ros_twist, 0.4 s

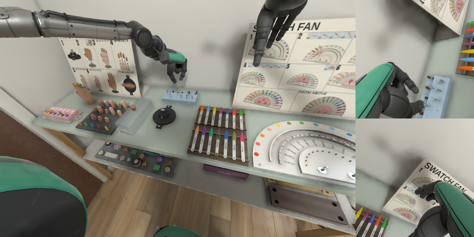R 602 4 257, 0 0 -100, 100 0 0, 96, tips 15 -12 123, 21 106 124, 4 106 125, -13 107 122, -28 104 102. L 622 260 132, 16 11 -98, -83 56 -7, 6, tips 14 -32 124, 15 -62 126, 6 -44 74, -10 -40 66, -22 -39 59. Camera 181 37 404, 61 35 -71, 40 -91 -10

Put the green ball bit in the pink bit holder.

right_twist: {linear: {x: 0.000, y: 0.001, z: 0.000}, angular: {x: 0.00, y: 0.00, z: 0.00}}
right_gripper: {position: 0.096}
right_thumb: {thumb_x: 0.000, thumb_y: 0.000, thumb_z: 0.000}
right_index: {index_x: 0.000, index_y: 0.000, index_z: 0.000}
right_middle: {middle_x: 0.000, middle_y: 0.000, middle_z: 0.000}
right_ring: {ring_x: 0.000, ring_y: 0.000, ring_z: 0.000}
right_little: {little_x: 0.000, little_y: 0.000, little_z: 0.000}
left_twist: {linear: {x: 0.032, y: -0.046, z: -0.137}, angular: {x: 0.00, y: -0.01, z: -0.14}}
left_gripper: {position: 0.006}
left_thumb: {thumb_x: 0.000, thumb_y: 0.000, thumb_z: 0.000}
left_index: {index_x: 0.000, index_y: 0.000, index_z: 0.000}
left_middle: {middle_x: 0.000, middle_y: 0.000, middle_z: 0.000}
left_ring: {ring_x: 0.000, ring_y: 0.000, ring_z: 0.000}
left_little: {little_x: 0.000, little_y: 0.000, little_z: 0.000}
